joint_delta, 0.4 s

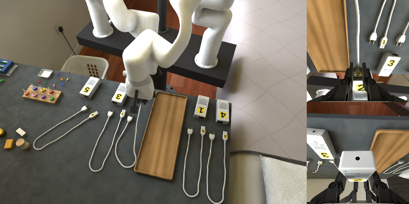R joints 34 20 22 116 -54 34 -94, 428 126 871, 49 10 -87, -19 98 0, 49. L joints -3 13 24 117 -3 55 34, 508 152 872, -10 -2 -99, 20 -98 0, 19. Camera 925 386 1566, -50 -22 -83, -39 92 -1

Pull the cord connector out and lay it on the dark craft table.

R500499500501500499500490 L500508498489497503499481
